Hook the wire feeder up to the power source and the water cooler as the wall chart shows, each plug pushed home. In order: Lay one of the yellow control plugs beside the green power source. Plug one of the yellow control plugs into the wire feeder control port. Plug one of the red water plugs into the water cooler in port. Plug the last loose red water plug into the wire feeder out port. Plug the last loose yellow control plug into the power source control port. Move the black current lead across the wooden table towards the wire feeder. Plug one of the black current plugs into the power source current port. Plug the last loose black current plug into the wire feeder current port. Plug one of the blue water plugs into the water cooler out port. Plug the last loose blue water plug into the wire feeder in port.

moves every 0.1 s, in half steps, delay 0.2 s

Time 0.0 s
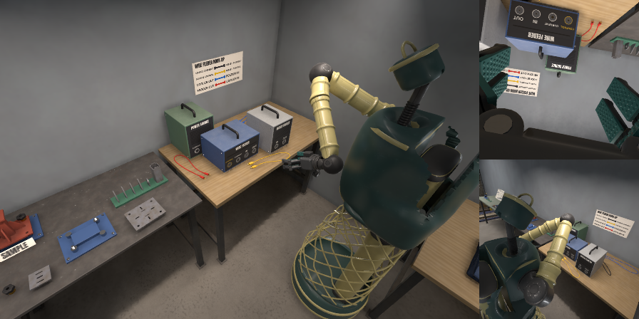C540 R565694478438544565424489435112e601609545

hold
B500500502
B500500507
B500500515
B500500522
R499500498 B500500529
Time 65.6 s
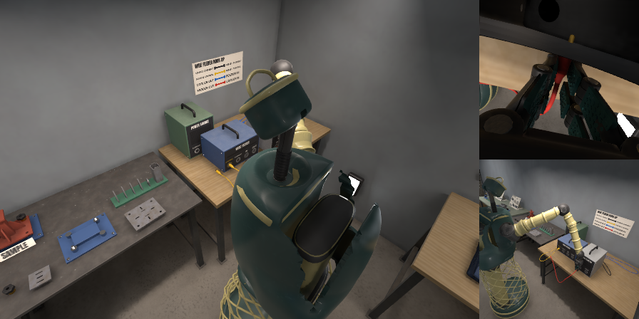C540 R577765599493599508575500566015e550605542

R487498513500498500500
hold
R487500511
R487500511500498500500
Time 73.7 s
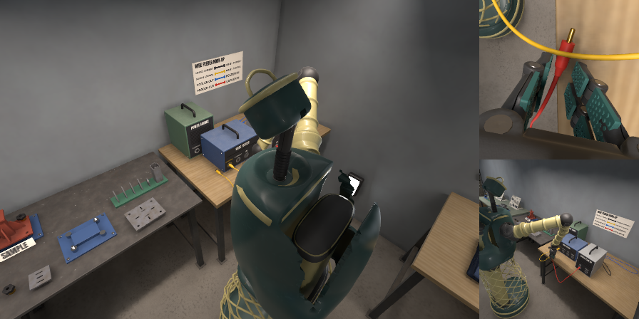C540 R520776527486599493457500590028e585614545

R497504497
R497502497500500500472
hold
hold
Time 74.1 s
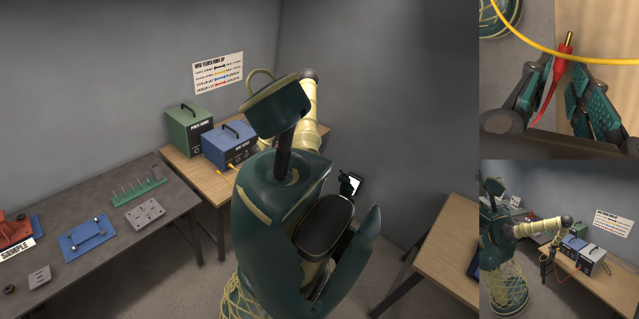C540 R519778526487599494457500590028e585616546

hold
hold
hold
hold
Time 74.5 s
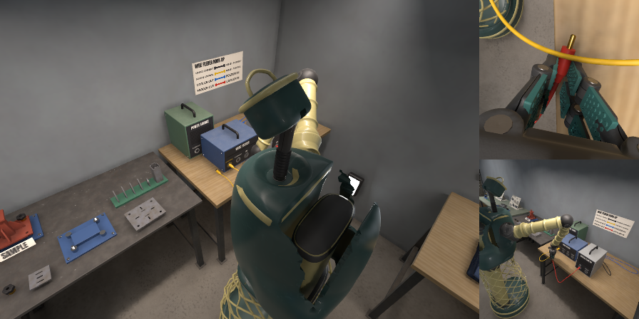C540 R519778526487599494457500590015e585616546

hold
hold
hold
hold
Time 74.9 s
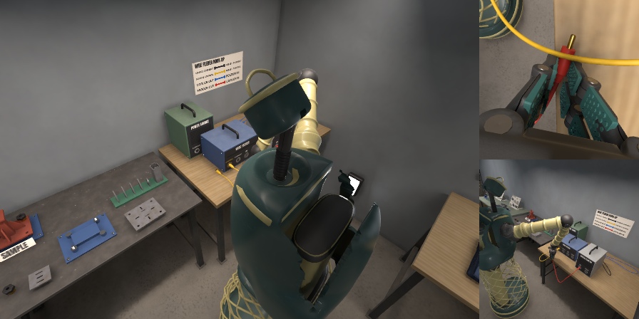C540 R519778526487599494457500590015e585616547

hold
hold
hold
hold
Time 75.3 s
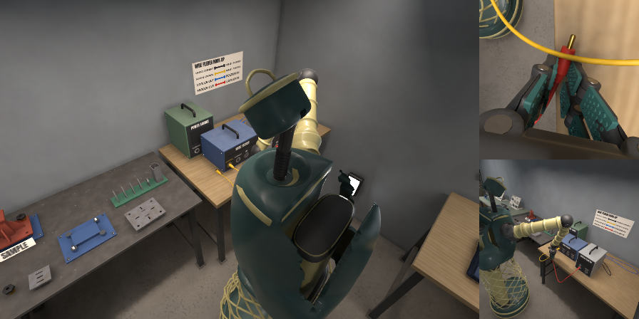C540 R519778526487599494457500590015e585616547

hold
R520496508
R543490519
R560476534499506503500
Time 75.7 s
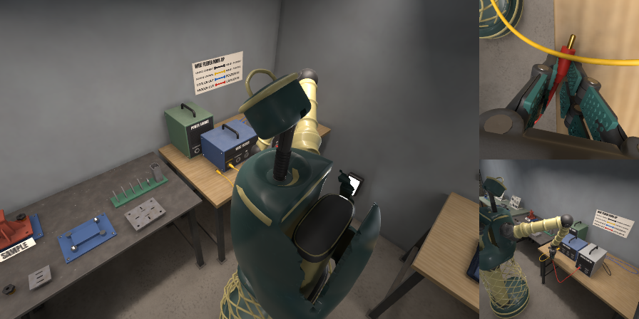C540 R520778526487599494457500590015e585616546

R566462549500514500500e509430465
R556448559501536497500e515428459
R541442564501556497500e532440457
R531454565499566498500
